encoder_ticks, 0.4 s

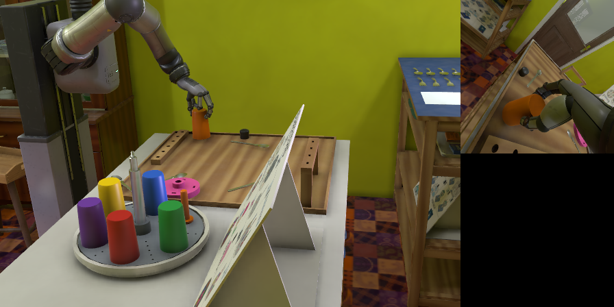R joints 124 21 53 132 -114 -73 129, 402 -14 887, 0 0 -100, 96 -28 0, 41, tips 13 13 105, 20 66 105, 5 67 105, -9 34 52. Torso joints 724. Base. Camera 863 -1429 1336, -24 90 -37, 97 24 -4
3457,2289,2654,3548,751,1215,3518,41,13,13,105,20,66,105,5,67,105,-9,34,52,724,0,0,2048

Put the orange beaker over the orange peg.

3561,2499,2561,3593,737,1258,3354,26,14,24,103,20,60,105,5,60,104,-9,35,50,723,0,0,2048
